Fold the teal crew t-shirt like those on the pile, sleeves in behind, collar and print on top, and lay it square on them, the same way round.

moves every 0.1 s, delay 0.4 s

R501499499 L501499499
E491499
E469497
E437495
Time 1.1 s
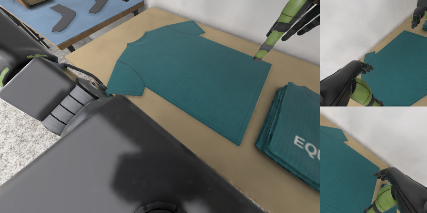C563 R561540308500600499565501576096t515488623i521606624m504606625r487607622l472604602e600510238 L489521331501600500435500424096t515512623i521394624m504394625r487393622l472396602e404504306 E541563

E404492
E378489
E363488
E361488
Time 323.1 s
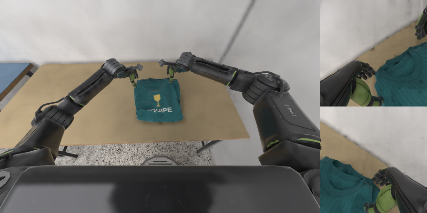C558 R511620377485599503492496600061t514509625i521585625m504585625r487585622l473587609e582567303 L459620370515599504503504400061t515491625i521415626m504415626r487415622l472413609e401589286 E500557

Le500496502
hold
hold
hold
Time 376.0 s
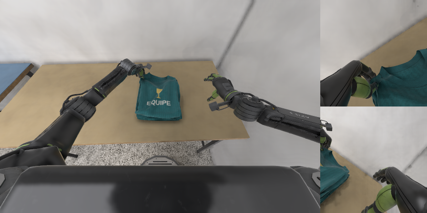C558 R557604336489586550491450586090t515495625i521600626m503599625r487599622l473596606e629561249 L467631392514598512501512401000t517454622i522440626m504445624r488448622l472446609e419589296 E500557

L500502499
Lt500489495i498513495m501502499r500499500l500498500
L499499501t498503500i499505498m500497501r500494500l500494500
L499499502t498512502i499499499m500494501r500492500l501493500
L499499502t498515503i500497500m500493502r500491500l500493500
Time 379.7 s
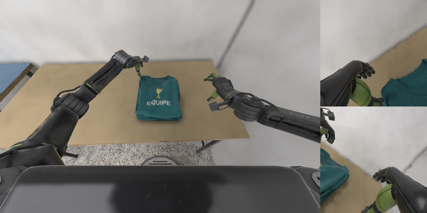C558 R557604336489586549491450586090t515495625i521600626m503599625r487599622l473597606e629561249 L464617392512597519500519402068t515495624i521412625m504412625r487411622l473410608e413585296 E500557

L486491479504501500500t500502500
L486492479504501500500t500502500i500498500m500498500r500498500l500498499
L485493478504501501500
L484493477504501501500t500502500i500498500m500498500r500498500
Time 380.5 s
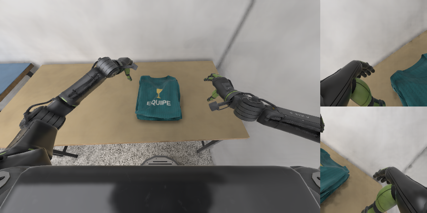C558 R557604336489586550491450586090t515495625i521600626m503599625r487599622l473597606e629561250 L452608375510595531498531405079t515500624i522406626m504406625r487406622l473406607e394587283 E500557

L483495475503501500500t500501500l500498499
L483495475503501500500t500501500i500499500m500498500l500498499
L483496475503500500500t500501500i500499500
L483496475503500500500i500499500r500498500l499497499
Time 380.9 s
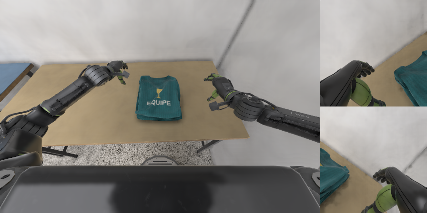C558 R557604336489586550491450586090t515495625i521600626m503599625r487599622l473597606e629561250 L445605366509592537497537407083t515502624i521404626m504404625r487404622l472404607e384584272 E500557

L483497476503501501500t500501500i500499500
L483498477503501501500t500501500i500499500m500499500l500498499
L484498477503500500500t500501500
L486498478502500500500t500501500i500499500m500498500r500499500l500499499
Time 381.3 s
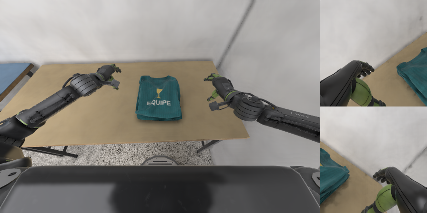C558 R557604336489586550491450586090t515495625i521600626m503599625r487599622l473597606e629561250 L437603355509591542496542409086t515504624i521402626m504402625r487402622l473403606e375580261 E500557

L486498479502501501500
L487499480502501501500t500501500i500499500l500499499
L488499482502500500500l500501501
L490499484502500500500
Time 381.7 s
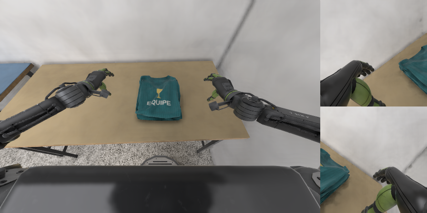C558 R557604337489586550490450586090t515495625i521600626m503599625r487599622l473597606e629561250 L430603345509588546496546412089t515505624i521401625m504401625r487401622l472401605e368572248 E500557

L494499490l500501501
L498500496l500499499
hold
hold
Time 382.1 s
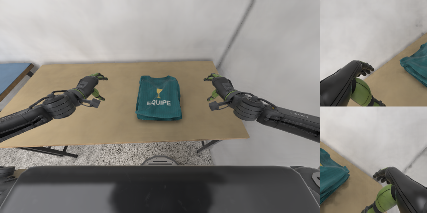C558 R557604337489586550490450586090t515495625i521600626m503599625r487599622l473597606e629561250 L424602337508587549495549413091t515507624i521400625m503400625r487400622l472400604e364559240 E500557

hold
hold
hold
L501498499
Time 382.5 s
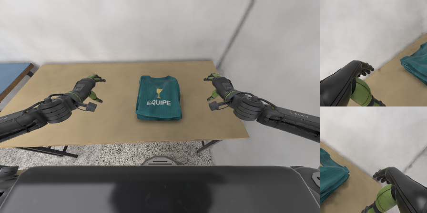C558 R557604337489586550491450586090t515495625i521600626m503599625r487599622l473597606e629561250 L423602335508586550495550414092t515507624i521400625m503400625r487400622l473402606e364555238 E500557

hold
hold
hold
hold
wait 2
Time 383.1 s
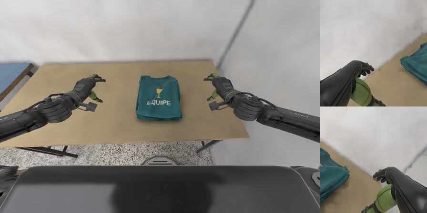C558 R557604337489586550490450586090t515495625i521600626m503599625r487599622l473597606e629561250 L423602335508586550495550414092t515507624i521400625m503400625r487400622l473403606e364555238 E500557

hold
hold
hold
hold
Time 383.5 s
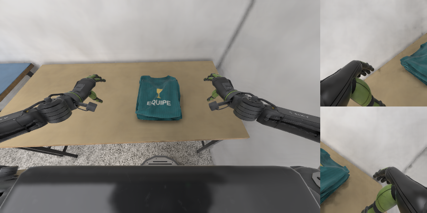C558 R557604337489586550490450586090t515495625i521600626m503599625r487599622l473597606e629561250 L423602335508586550495550414092t515507624i521400625m503400625r487400622l473403606e364555238 E500557

hold
hold
hold
hold
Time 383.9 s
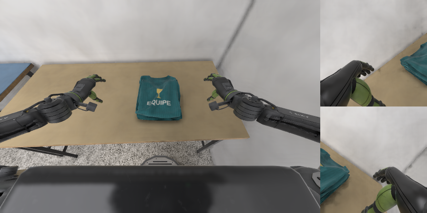C558 R557604337489586550490450586090t515495625i521600626m503599625r487599622l473597606e629561250 L423602335508586550495550414092t515507624i521400625m503400625r487400622l473403606e364555238 E500557

done
